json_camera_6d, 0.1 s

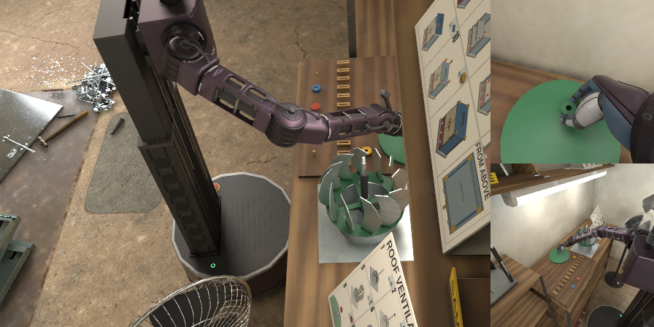R 485 -95 1649, 28 14 95, 95 10 -30, 13, tips 13 21 104, 13 56 106, 5 37 56, -8 34 51, -18 34 46. Base. Camera 1356, -18 -61 -77
{"arm": {"position": [0.485, -0.095, 1.649], "rotation": [0.140, -0.985, 0.099, 0.950, 0.105, -0.296], "gripper": 0.013, "thumb": [0.013, 0.021, 0.104], "index": [0.013, 0.056, 0.106], "middle": [0.005, 0.037, 0.056], "ring": [-0.008, 0.034, 0.051], "little": [-0.018, 0.034, 0.046]}, "base": [0.000, 0.000, 0.000]}

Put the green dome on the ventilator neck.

{"arm": {"position": [0.482, -0.102, 1.639], "rotation": [0.140, -0.985, 0.099, 0.950, 0.105, -0.294], "gripper": 0.000, "thumb": [0.013, 0.027, 0.103], "index": [0.013, 0.050, 0.104], "middle": [0.005, 0.037, 0.055], "ring": [-0.008, 0.034, 0.049], "little": [-0.017, 0.034, 0.045]}, "base": [0.000, 0.000, 0.000]}
